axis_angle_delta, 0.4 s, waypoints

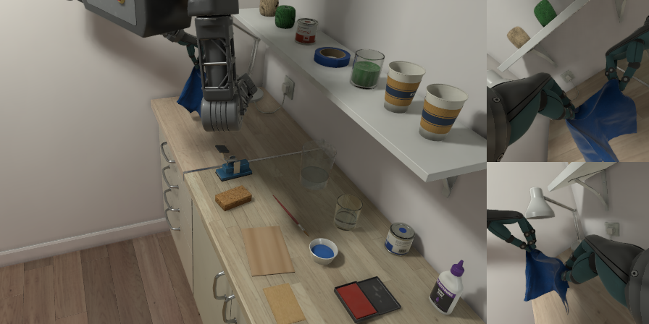R 358 72 238, -20 78 -59, 96 29 6, 0, tips 14 39 125, 21 50 125, 3 48 126, -12 47 122. L 371 200 288, 16 -7 -98, -93 33 -18, 0, tips 15 -38 126, 21 -51 126, 4 -49 127, -12 -47 122. Base. Camera -646 -1049 958, 59 57 -57, 72 -69 6

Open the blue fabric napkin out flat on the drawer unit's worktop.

right position: 0.1 0.1 0.9; rotation: -0.70 -0.31 0.64 8.2; thumb: 0.2 1.6 -0.5; index: 0.0 -0.8 -0.3; middle: 0.1 -0.4 -0.2; ring: 0.0 0.1 0.0
left position: 0.0 0.3 -0.1; gripper: 0.0; thumb: 0.1 -1.9 -0.6; index: -0.1 0.8 -0.3; middle: 0.0 0.5 -0.3; ring: 0.0 0.0 0.0
base: 0.0 0.0 0.0
